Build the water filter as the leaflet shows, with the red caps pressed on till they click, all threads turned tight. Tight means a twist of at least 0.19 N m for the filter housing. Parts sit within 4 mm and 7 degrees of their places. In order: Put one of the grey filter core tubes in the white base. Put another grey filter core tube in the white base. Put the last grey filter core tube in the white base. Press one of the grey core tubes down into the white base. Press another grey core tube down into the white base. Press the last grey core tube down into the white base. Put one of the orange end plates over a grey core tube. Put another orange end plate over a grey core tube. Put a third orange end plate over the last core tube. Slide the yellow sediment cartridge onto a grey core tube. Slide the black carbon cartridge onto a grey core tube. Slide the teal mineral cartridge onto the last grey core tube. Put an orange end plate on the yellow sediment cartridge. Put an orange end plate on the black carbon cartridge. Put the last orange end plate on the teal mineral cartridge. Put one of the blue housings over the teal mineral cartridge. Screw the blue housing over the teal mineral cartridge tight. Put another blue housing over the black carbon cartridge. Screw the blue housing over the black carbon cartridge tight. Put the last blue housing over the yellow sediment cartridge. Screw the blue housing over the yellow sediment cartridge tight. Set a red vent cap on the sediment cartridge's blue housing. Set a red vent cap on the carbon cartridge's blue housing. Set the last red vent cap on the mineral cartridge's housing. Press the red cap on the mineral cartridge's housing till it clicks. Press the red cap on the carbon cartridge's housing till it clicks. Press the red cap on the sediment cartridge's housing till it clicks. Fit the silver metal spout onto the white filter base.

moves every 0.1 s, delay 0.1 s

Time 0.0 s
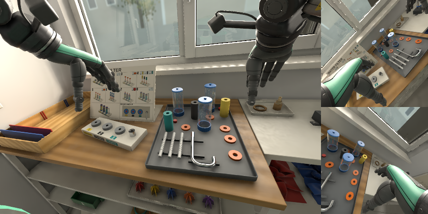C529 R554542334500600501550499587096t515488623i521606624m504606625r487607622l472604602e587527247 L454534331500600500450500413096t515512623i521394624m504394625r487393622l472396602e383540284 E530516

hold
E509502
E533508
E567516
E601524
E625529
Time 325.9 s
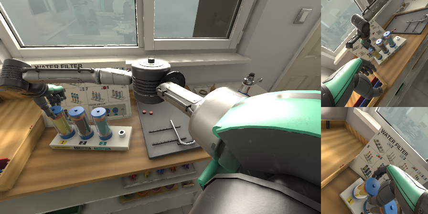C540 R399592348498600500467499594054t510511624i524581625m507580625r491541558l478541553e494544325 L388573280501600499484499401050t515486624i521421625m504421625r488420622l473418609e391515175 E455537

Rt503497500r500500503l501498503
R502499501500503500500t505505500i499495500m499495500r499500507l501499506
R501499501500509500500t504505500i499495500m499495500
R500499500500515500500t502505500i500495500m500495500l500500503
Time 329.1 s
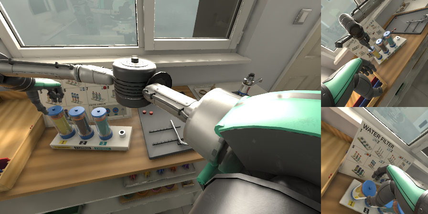C540 R399585348498600501502499600050t514513624i524577626m506578626r490540564l479539558e486541319 L388573280501600499484499401050t515486624i521421625m504421625r488420622l473418609e391515175 E455537

R540489522499502500500t500503500i500497500m500496500e535495529
R549495527499502499500t500503500e545499531
R551499528499502499500t500500499i500497500e547502527
R551503528t500507499i499496499m500496499r500500499l500501499e547503523
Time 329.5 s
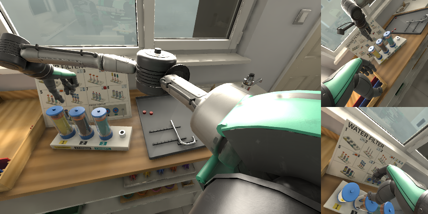C540 R413579356498600500504500600034t515522624i524570626m506570626r490541566l479539560e499539329 L388573280501600499484499401050t515486624i521421625m504421625r488420622l473418609e391515175 E455537

R550506527500502500500t500501500i500499499m500499499r500500501l500501500e547503519
R549511526500502499500t500501501i500501500r500500501
R549514527500502499500m500502500
R547518527
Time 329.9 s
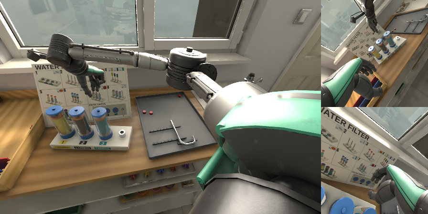C540 R434582368499600501507499600029t515524624i524568625m506568625r490540566l478540559e519541337 L388573280501600499484499401050t515486624i521421625m504421625r488420622l473418609e391515175 E455537

R547522526499502500500l500499500
R545524525499502500500
R544527524500502500500e538505499
R543530523500502499500e533503498
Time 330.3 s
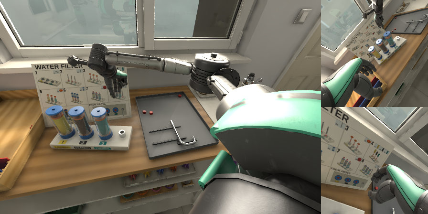C540 R453590379499600500509500600030t515524625i524569626m506570625r490541566l478539560e537544339 L388573280501600499484499401050t515486624i521421625m504421625r488420622l473418609e391515175 E455537

R541532523500502499500
R540536522500502500500
R537538521500502500500
R532542517500502500500
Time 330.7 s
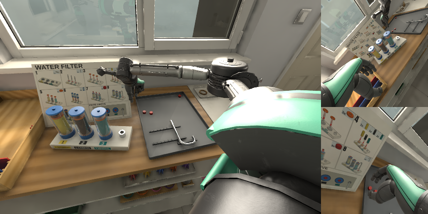C540 R470604388499600500512500599030t515524625i524569626m506570625r490541566l478539560e550547338 L388573280501600499484499401050t515486624i521421625m504421625r488420622l473418609e391515175 E455537

R525543514501502500500
R515537509
R507528505
R502515501500501500500
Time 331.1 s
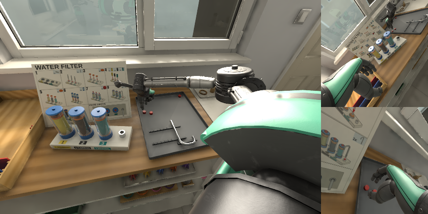C540 R481621394499600500514500599030t515524625i524569626m506570625r490541566l478539560e554551336 L388573280501600499484499401050t515486624i521421625m504421625r488420622l473418609e391515175 E455537

hold
hold
R498507500
R497515500501499500500
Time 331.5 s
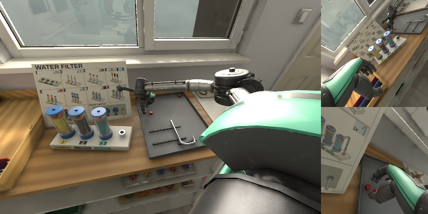C540 R481625395499600500515500599030t515524625i524569626m506570625r490541566l478539560e554552336 L388573280501600499484499401050t515486624i521421625m504421625r488420622l473418609e391515175 E455537

R498518499e493503501
R499513500
R500506500
hold
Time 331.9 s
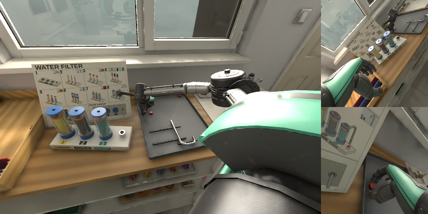C540 R480631395499600501514499599030t515524625i524569626m506570625r490541566l478539560e551554336 L388573280501600499484499401050t515486624i521421625m504421625r488420622l473418609e391515175 E455537

hold
R500500500
Rt500507500i500494500m500495501
Rt500511500i500489500m500490501
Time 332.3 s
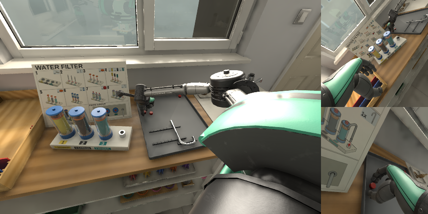C540 R480631395499600501514499599030t515525625i524569626m506569625r490541566l478539560e551554336 L388573280501600499484499401050t515486624i521421625m504421625r488420622l473418609e391515175 E455537

Rt500507500i500494500m500489500
Rt500507499i500494499m500494499
Rt500505498i500498499m500499498r500500499
Rt500510497i499496499m500498498r500500498l501501498
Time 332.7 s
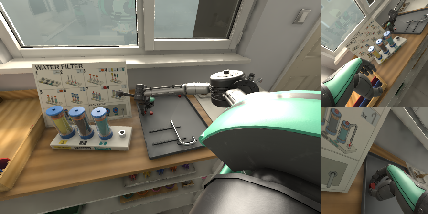C540 R480631395499600501514499599015t515531625i524560625m506561626r490541566l478539560e551554336 L388573280501600499484499401050t515486624i521421625m504421625r488420622l473418609e391515175 E455537

Rt501513496i499495499m500495498r500500497
Ri499495498r500500497l501501497
Ri499494498m500493498r500500497
Rt501512496r500500497l500500498
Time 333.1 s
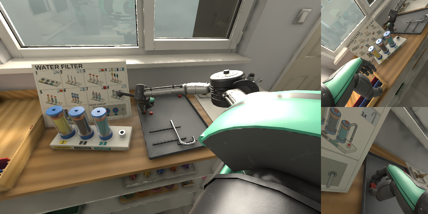C540 R480631395499600501514499599013t515533624i524560625m507561625r490541563l479540557e551554336 L388573280501600499484499401050t515486624i521421625m504421625r488420622l473418609e391515175 E455537

Rr500500497l500500498
Rt501513496i499494498r500500497l500500498
Rr500500497l500501498
R500496500m499493497l500501498
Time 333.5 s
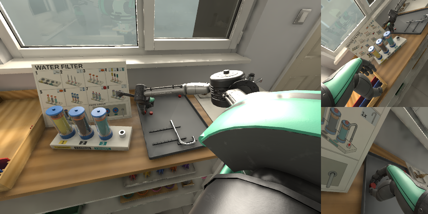C540 R480631395499600501514499599013t515533624i524560625m507561626r490540560l479540554e551554336 L388573280501600499484499401050t515486624i521421625m504421625r488420622l473418609e391515175 E455537

R500489500r500501498l500501498
R500479499500498500500
R499470498500493500500
R494461496500487500500r499501499l500501499
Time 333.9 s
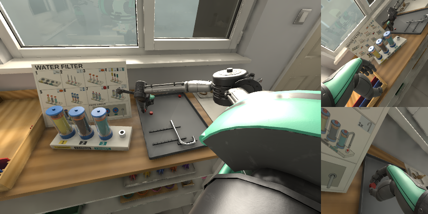C540 R480626394500600501512499599012t515533624i524559625m506561625r490541557l478541552e553553336 L388573280501600499484499401050t515486624i521421625m504421625r488420622l473418609e391515175 E455537

R488454492500483500500
R480453488500481500500
R473457484499481500500r500501499
R465463481499481500500
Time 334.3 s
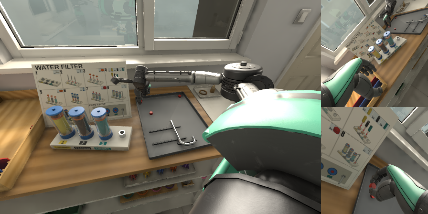C540 R475608391499600502488498599012t515533624i524559625m506561625r490542557l478542551e558547336 L388573280501600499484499401050t515486624i521421625m504421625r488420622l473418609e391515175 E455537

R460469478500481500500e485491505
R457475476500481500500
R456479475500481500500
R456481474500481500500
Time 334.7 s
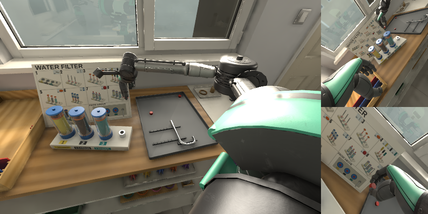C540 R458596382500600501462499593012t515533624i524559625m506561625r490543556l478542551e553544337 L388573280501600499484499401050t515486624i521421625m504421625r488420622l473418609e391515175 E455537

R455481474500480501500
R455480475500480501500
R455480475499481500500e470494502
R455480474500481500500e468492501
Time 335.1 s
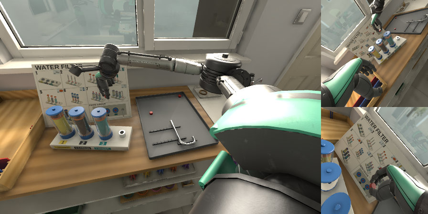C540 R440588371499600501438499578012t515533624i524559625m506561625r490543556l478542551e542544339 L388573280500600499484499401050t515486624i521421625m504421625r488420622l473418609e391515175 E455537

R455481474500481500500e468494499
R455482474500481500500e466496497
R455481475500481501500e464494496
R455484474500481501500
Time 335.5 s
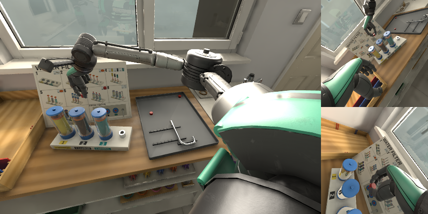C540 R421580360500600501419499559012t515533624i524559625m506561625r490543556l478542551e528541339 L388573280500600499484499401050t515486624i521421625m504421625r488420622l473418609e391515175 E455537

R455489474500481500500
R458497476500482500500
R466511480500484501500
R478521487500488501500
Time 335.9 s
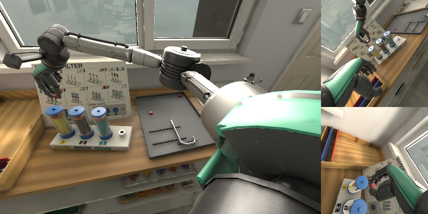C540 R404577350500600501407500536012t515533624i524559625m506561625r490543556l478542551e512539335 L388573280501600499484499401050t515486624i521421625m504421625r488420622l473418609e391515175 E455537

R490522494500492501500t502512497i498493498
R498517498500496501500
hold
hold
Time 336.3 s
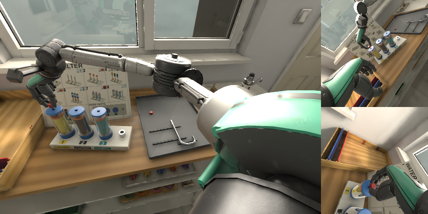C540 R399585347499600501403499526012t516533625i523559625m506561625r490543556l478542551e507544333 L388573280501600499484499401050t515486624i521421625m504421625r488420622l473418609e391515175 E455537

hold
hold
R500503500
R500506499500500499500
R500508499
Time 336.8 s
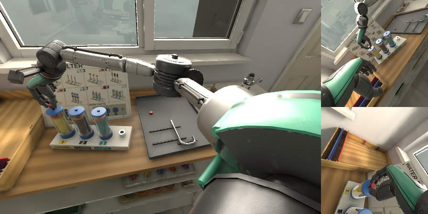C540 R399585347499600501403499526012t516533625i523559625m506560625r490543556l478542551e508544333 L388573280501600499484499401050t515486624i521421625m504421625r488420622l473418609e391515175 E455537

R500506499
R500504500
hold
Rt500513496m500495498
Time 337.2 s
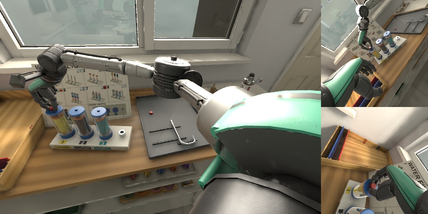C540 R399588347500600501403499526012t516533625i523559625m506560625r490543556l478542551e507545333 L388573280501600499484499401050t515486624i521421625m504421625r488420622l473418609e391515175 E455537

hold
hold
hold
Rt500507498i500497499m500497499
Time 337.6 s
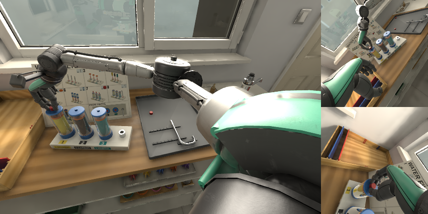C540 R399588347500600501403499526012t515533625i523559625m506560625r490543556l478542551e507545333 L388573280501600499484499401050t515486624i521421625m504421625r488420622l473418609e391515175 E455537

Rt501500500i500499500m500499500
R500500500t500499500i500501500m500501500
Rt500499500i500502500m500502500
Rt500498500i500503500m500503500
Rt500497500i500503500m500503500
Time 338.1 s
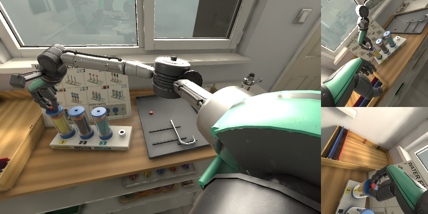C540 R399588347500600501403500526016t515531625i524560625m506562625r490543556l478542551e507545333 L388573280501600499484499401050t515486624i521421625m504421625r488420622l473418609e391515175 E455537

Rt500495500i500506500m500505500r500500503l501498502
Rt500497500r500499504l500499503
Rm500502500r500498507l501498505
Rl500499504
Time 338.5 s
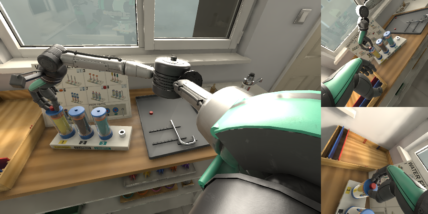C540 R399588347500600501403500526026t515526625i524566625m506567626r490542559l478541553e507545333 L388573280501600499484499401050t515486624i521421625m504421625r488420622l473418609e391515175 E455537

R500499500r500501503
R500498500r500500502l500500502
Rr500500502
R501498500r500499502l500500502
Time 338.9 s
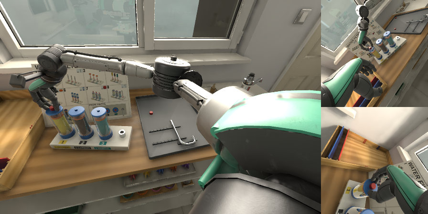C540 R399588347500600501403500526026t515526625i524567625m506567626r490541564l478540557e507545333 L388573280501600499484499401050t515486624i521421625m504421625r488420622l473418609e391515175 E455537

R501494500t500498500i500502500m500502500e501493501
R501486501500499500500l501500501
R507481505500497500500
R520484510500493500500
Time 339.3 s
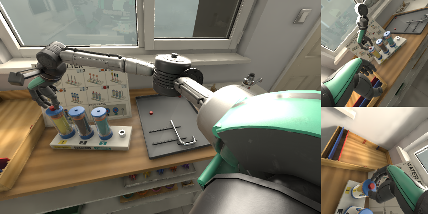C540 R399585347500600501403499525029t515525625i524569625m506569626r490540566l478540559e507543333 L388573280501600499484499401050t515486624i521421625m504421625r488420622l473418609e391515175 E455537

R534489517500490501500
R545496522500487500500l500499500
R550500525499486500500
R551504525499485500500
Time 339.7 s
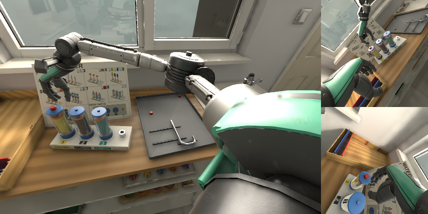C540 R411580353499600501401499513030t515524625i524569625m506569626r490540566l479539559e518543337 L388573280501600499484499401050t515486624i521421625m504421625r488420622l473418609e391515175 E455537

R551507525500485500500e538504505
R551510524500485500500
R550513524499485499500
R549516524499485499500
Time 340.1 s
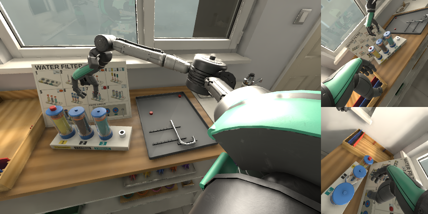C540 R432583364499600501400499492030t515524625i524569625m506569626r490540566l479539559e535546339 L388573280501600499484499401050t515486624i521421625m504421625r488420622l473418609e391515175 E455537

R548519524500485500500
R547522524500485500500
R546525523500487500500
R544527522500492500500
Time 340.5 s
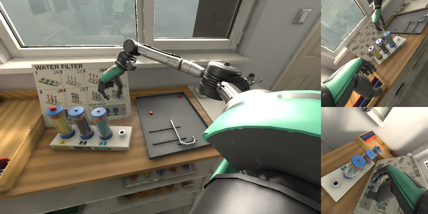C540 R452591374499600501404499471030t515524625i524569625m506569626r490540566l479539559e545549338 L388573280501600499484499401050t515486624i521421625m504421625r488420622l473418609e391515175 E455537

R543529521500496499500e517503497
R543530521
R542531521
R541533520500500500500
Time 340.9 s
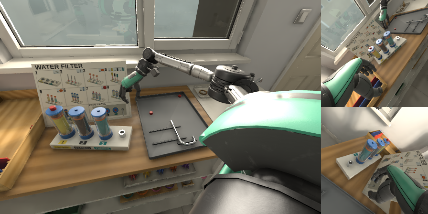C540 R470602382499600501407499463030t515524625i524569625m506569626r490540566l479539559e552551337 L388573280501600499484499401050t515486624i521421625m504421625r488420622l473418609e391515175 E455537

R539534519
R538535519
R530533515
R518528509
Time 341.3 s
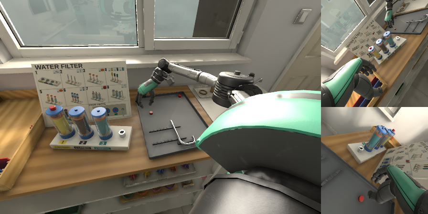C540 R486616391499600501407499463030t515524625i524569625m506569626r490540566l479539559e554555335 L388573280501600499484499401050t515486624i521421625m504421625r488420622l473418609e391515175 E455537

R508519505
hold
R500501500
hold
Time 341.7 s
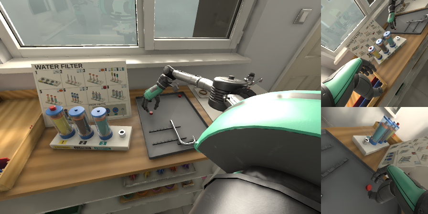C540 R491625393499600500407499463030t515524625i524569625m506569626r490540566l479539559e552558335 L388573280501600499484499401050t515486624i521421625m504421625r488420622l473418609e391515175 E455537

hold
R500508500
R500516501501500500500
R500517501
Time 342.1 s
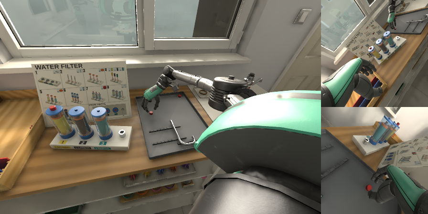C540 R491626393499600501407499463030t515524625i524569625m506569626r490540566l479539559e552558335 L388573280501600499484499401050t515486624i521421625m504421625r488420622l473418609e391515175 E455537

R500512501
R499506500
hold
hold
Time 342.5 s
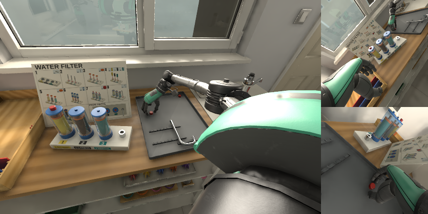C540 R491631394499600501407500463030t515524625i524569625m506569626r490540566l479539559e549561335 L388573280501600499484499401050t515486624i521421625m504421625r488420622l473418609e391515175 E455537

Rt500507500i500494500m500494500
Rt500512500i500489500m500489500
Rt500506498i500498499m500498499
Rt501511497i499496499m500495498r500500498l500501498
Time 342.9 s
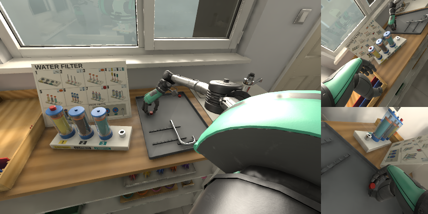C540 R491631394499600501407500463017t515531625i524562626m506562626r490540566l479539559e549561335 L388573280501600499484499401050t515486624i521421625m504421625r488420622l473418609e391515175 E455537

Rt501514496i499493498m500493497r500500497l501500497
Rt501513497r500500497l501501497
Rm500494498r500500497l501501498
Rt501512496r500500497l500500498
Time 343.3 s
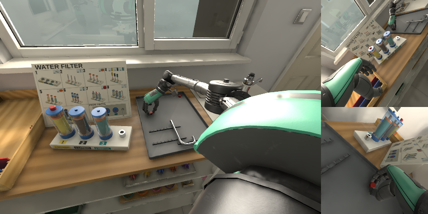C540 R491631394499600501407500463013t515534624i524562625m506561625r490540563l479540556e550561335 L388573280501600499484499401050t515486624i521421625m504421625r488420622l473418609e391515175 E455537

Rr500500497l500500498
Rr500500497l500500498
hold
R501495500r500501497l500501498
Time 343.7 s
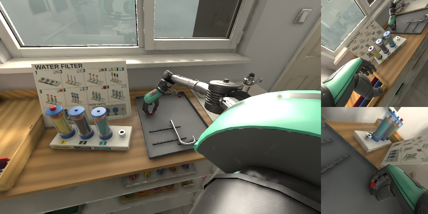C540 R491631394499600501407500463012t515534624i524562625m506561625r490540559l479540554e549561335 L388573280501600499484499401050t515486624i521421625m504421625r488420622l473418609e391515175 E455537

R501488499
R497479497500501500500e511488501
R490472492500502500500r499501499l500501499
R481465487500503500500
